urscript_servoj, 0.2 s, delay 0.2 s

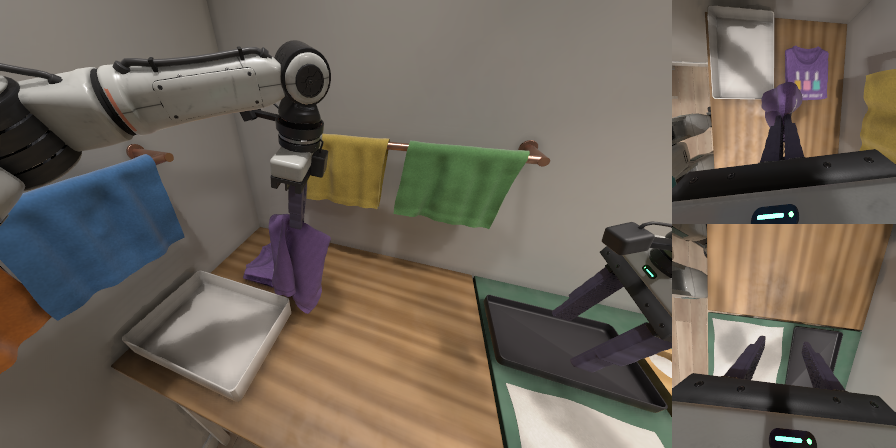R joints 114 72 -103 117 -80 89 -36, 407 -317 1013, 10 7 -99, 98 -17 9, 69. L joints 113 26 -96 84 99 -101 -34, 522 162 1096, 13 17 -98, 99 0 13, 4. Torso joints 371. Base. Head 10 35. Camera 157 16 1357, 81 14 -57, 18 -98 0
servoj([1.9848, 1.2600, -1.7911, 2.0479, -1.4041, 1.5501, -0.6207]) # right
rq_move(118) # right
servoj([1.9746, 0.4568, -1.6718, 1.4576, 1.7221, -1.7602, -0.5921]) # left
rq_move(248) # left
set_torso([0.371])
set_base([0.000, 0.000, 0.0000])
set_head([0.1768, 0.6110])

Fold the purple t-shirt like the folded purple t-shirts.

servoj([1.9827, 1.2604, -1.7925, 2.0484, -1.4061, 1.5476, -0.6208]) # right
servoj([1.9873, 0.4554, -1.7191, 1.4000, 1.6863, -1.7522, -0.4272]) # left
rq_move(255) # left
set_torso([0.372])
set_base([0.000, 0.000, -0.0005])
set_head([0.1791, 0.6101])
